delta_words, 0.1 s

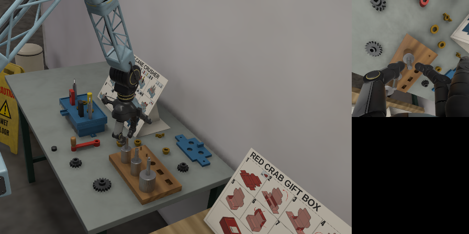R -108 828 1188, 4 100 7, 46 -8 89, 25, tips 0 -26 175, 30 122 160, 0 22 177, -30 121 160. Base. Camera 973, 5 52 85, 100 -10 0

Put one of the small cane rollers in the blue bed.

R down 5 near 1 tipaway 0 close 10t500508498i500500499m500489497r500501499 B500500500
